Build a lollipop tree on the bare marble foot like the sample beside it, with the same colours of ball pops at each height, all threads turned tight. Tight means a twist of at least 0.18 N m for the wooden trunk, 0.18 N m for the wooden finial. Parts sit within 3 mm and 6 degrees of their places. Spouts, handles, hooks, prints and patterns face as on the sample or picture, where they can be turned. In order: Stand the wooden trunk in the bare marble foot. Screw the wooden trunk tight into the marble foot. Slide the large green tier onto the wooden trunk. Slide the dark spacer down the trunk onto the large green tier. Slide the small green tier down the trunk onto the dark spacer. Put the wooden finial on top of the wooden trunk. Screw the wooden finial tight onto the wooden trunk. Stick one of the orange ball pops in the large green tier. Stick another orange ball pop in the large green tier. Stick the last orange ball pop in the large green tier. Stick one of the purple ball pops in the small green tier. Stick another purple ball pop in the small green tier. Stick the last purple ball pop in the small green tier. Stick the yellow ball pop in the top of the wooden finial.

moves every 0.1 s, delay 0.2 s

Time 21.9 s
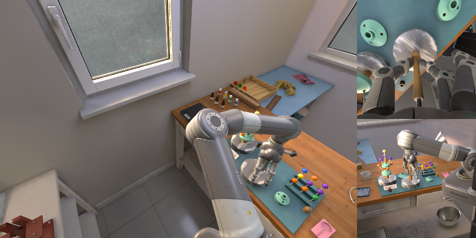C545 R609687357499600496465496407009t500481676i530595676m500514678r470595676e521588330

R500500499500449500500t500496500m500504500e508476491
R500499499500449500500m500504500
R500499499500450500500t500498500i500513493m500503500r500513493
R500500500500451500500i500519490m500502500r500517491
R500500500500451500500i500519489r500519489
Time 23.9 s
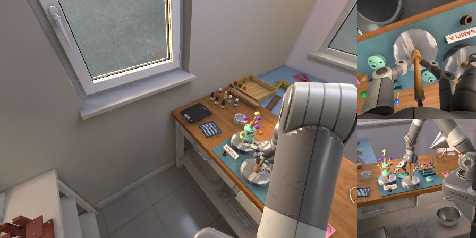C545 R609688357499600505467495594020t500477676i530624657m500520678r470625657e562547304

R501500500500454500500t500506500m500495500
R500499500500472500500t500506500m500494500
R499499500500491500500t500503500m500499500
R499500500t500503498i500499501m500493497r500498502
R500500500500504500500t500507497i500493506m500489495r500493506
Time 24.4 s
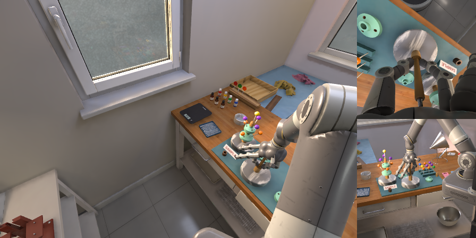C545 R609688357496600502412495548010t500482677i530624657m500516679r470625657e571547301

R500500500500522500500t500510495m500485493
R500500500500541500500i500492506r500492506e483501507
R500500499500549500500t500510496i500492506m500485494r500492506
R499499499500550500500i500492506r500492506
R500499500500550500500i500492505r500492505
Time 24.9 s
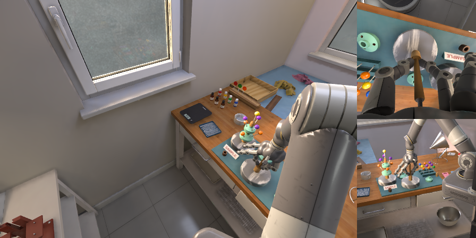C545 R609688357497600504440495580008t500483675i530617663m500514678r470617663e568547302

R500500500500549500500i500492505r500492505e476504510
R500500499500550500500i500492505r500492505
R500499499500550500500i500492505r500492505
R500500499500549500500i500492505r500492505
R500500500500549500500i500493504r500493503e472512514
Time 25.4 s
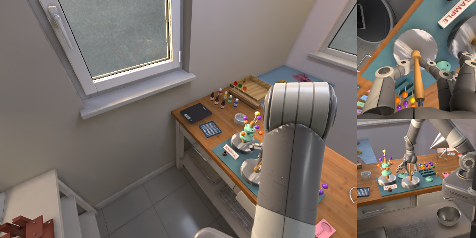C545 R609688357501600505532495595008t500483675i530605671m500514678r470605671e556549307

R500499500499550499500
R500500499499550499500
R500500499500550500500r500497501
R500500499500549500500
R500500499500549500500
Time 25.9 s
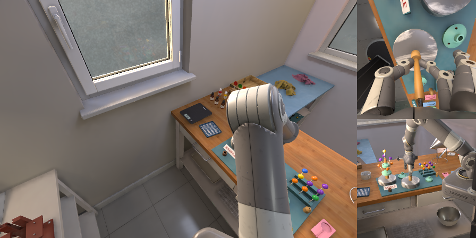C545 R609688357505600501596495527008t500483675i530597676m500514678r470597675e541556314

R500500499500550500500e478524514
R500500499500549500500
R500500499500550500500
R500500498500550500500
R500500499500549500500e486527511
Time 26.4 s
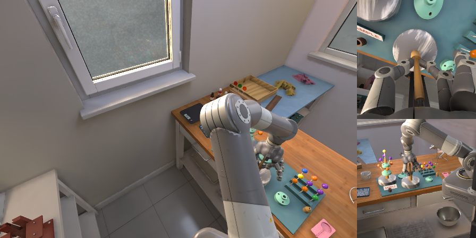C545 R609688357504600497578495437008t500483676i530597676m500514678r470595676e529569322

R500500499500549500500
R499500499500550500500
R499500499500550501500
R500500499500546501500
R500500499500528500500
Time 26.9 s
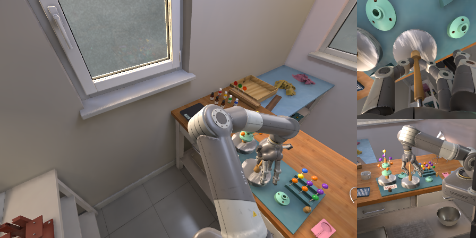C545 R609688357500600495492495400008t500483676i530597676m500514678r470595676e522583328

R499500499500509500500
hold
hold
Rt500505498m500493497
R499500499500495500500t500499500m500499500
R499499499500478500500t500498500m500502500e501491497
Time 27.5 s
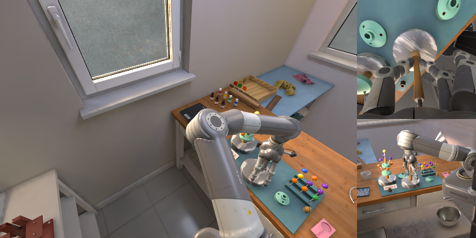C545 R609688357498600496458495409008t500483676i530597676m500514678r470595676e521589330

R499499499500460500500t500498500m500503500
R499500500500451500500t500497500m500504500
R500500499500449500500t500497500m500504500
R500499499500450500500
R500499500500451500500i500512493m500502500r500513493
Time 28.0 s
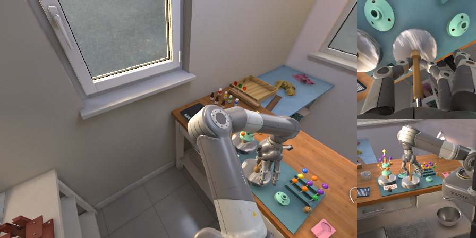C545 R609688357501600495508495400014t500480676i530597676m500517678r470595676e523582328

R500500501500451500500i500520488m500502500r500520489e511478490
R500500500500451500500i500520487r500518490
R500500500500451500500i500513490r500515490
R500499499500451499500i500506495r500512491
R500499499500451500500i500510492r500510492
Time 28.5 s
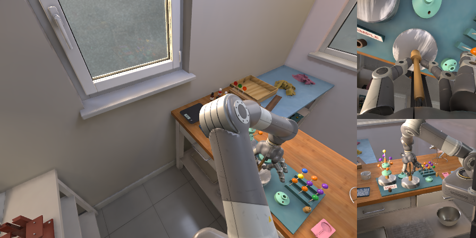C545 R609688357504600498587495450020t500477676i530615665m500520678r470611667e530568322

R500499500500451500500
R501500500500451500500i500505496
R500500499500451500500i500502498e522485488
R500499499500451500500r500501499
R500500500500451500500i500501499
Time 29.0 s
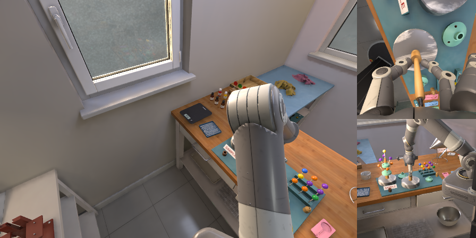C545 R609688357505600502590495542020t500477676i530624658m500521678r470624658e543555314

R501500500500451500500
R501499500500451500500
R500499500500451500500
R500500500499451500500t500505500m500496500e520496492
R500500500499451500500t500506500m500495500
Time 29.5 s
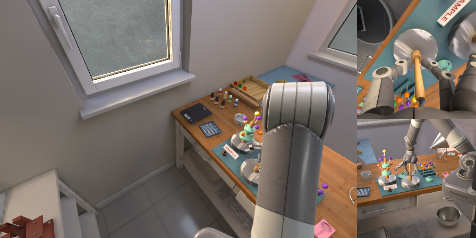C545 R609688357501600505517495598020t500477676i530625657m500521678r470625657e556549306

R500500500500455501500m500495500
R500500500500473501500t500506500m500495500
R500500500500491500500t500500499m500495500
Rt500503499m500496499
R500500500500504500500t500506497i500496504m500491496r500496504
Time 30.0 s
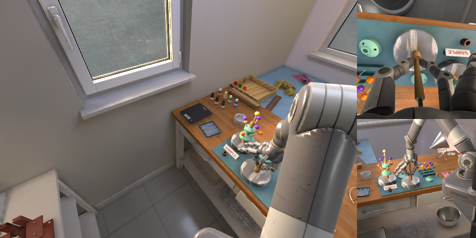C545 R609688357497600504440495580011t500482676i530625657m500517678r470625657e566547303

R501500499500522500500t500511496i500493506m500487494r500493506
R500500500500541500500t500511496i500493506m500487494r500493506e481502507
R500500500500548500500i500492506m500485494r500492506
R500500500500549500500i500492506r500492506
R500500500500550500500i500492506r500492506e475506511
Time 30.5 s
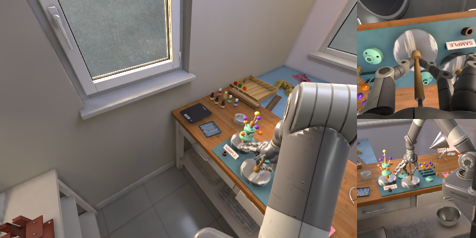C545 R609688357498600505468495595008t500483676i530619662m500515678r470619662e563547304

R500500500500549500500i500492505r500492505
R500500500500549499500i500492505r500492505
R500500499500549499500i500492505r500492505
R500500499500549500500i500492505r500492505e473514514
R501500499500549500500r500493504
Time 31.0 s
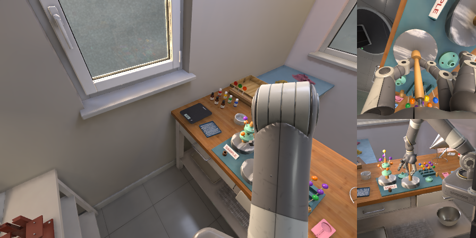C545 R609688357503600504559495580008t500483676i530607670m500515678r470608670e550551310

R501500499500549500500
R500500499500549500500
R500500499500549500500e476523514
R500500498500550500500r500498501
R500500498500550500500
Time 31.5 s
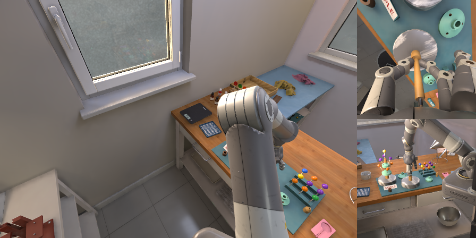C545 R609688357505600500600495498008t500484676i530600675m500515678r470599675e536560317

R500500498500549500500
R500500498499549500500
R500500498499550501500e487528512
R500500498500550501500
R499500498500549500500
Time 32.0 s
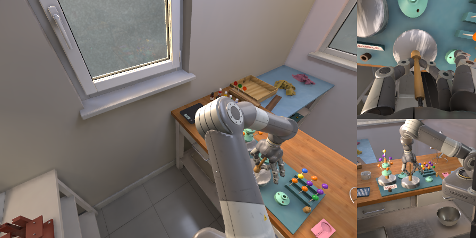C545 R609688357504600496556495417008t500483676i530600675m500514678r470598676e526574324

R499500498500549500500
R499500498500546500500
R499500499500528501500
R499500499500509501500
hold
